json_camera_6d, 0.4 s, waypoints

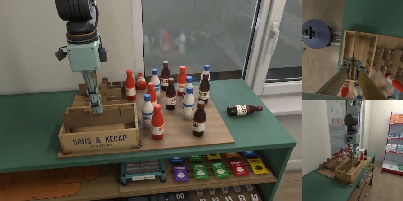R -188 21 864, 5 84 55, -10 -54 83, 2. Base. Camera 647, -2 -84 -55
{"arm": {"position": [-0.188, 0.021, 0.864], "rotation": [-0.994, 0.094, -0.059, -0.101, -0.541, 0.835], "gripper": 0.002}, "base": [0.000, 0.000, 0.000]}

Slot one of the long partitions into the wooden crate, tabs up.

{"arm": {"position": [-0.184, 0.060, 0.889], "rotation": [-0.995, 0.073, -0.073, -0.101, -0.546, 0.832], "gripper": 0.000}, "base": [0.000, 0.000, 0.000]}
